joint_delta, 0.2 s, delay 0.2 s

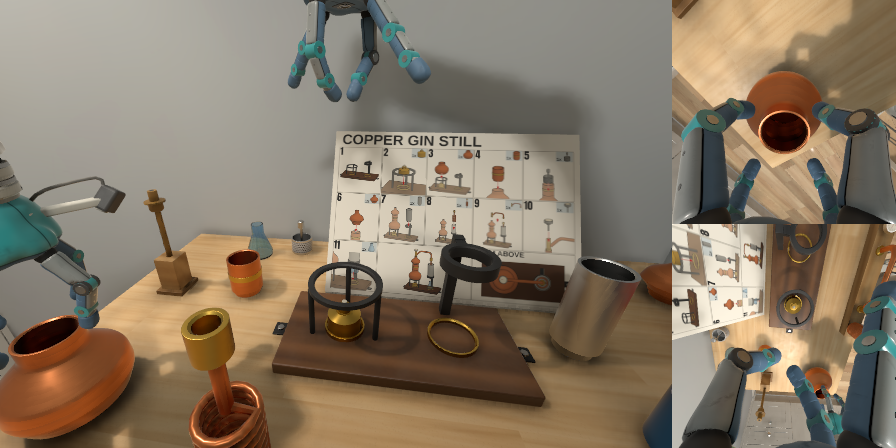R joints 95 36 -66 79 98 -101 -57, 500 -99 331, -1 0 -100, -51 86 0, 13, tips 0 -13 123, 95 0 110, 0 13 123, -96 0 109. L joints 68 56 -74 105 -99 80 -35, 443 227 118, 1 -1 -100, -16 -99 1, 76, tips 0 44 123, 45 0 123, 0 -45 123, -45 0 123. Torso joints 455. Base. Head -12 24. Camera 167 -19 322, 89 -19 -41, -21 -98 0

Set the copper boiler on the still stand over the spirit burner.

R500500500500500500500499t500500500i502500498m500500500r500500500 L482487489486478482498485t500495500i493500500m500507500r507500500 B500500500
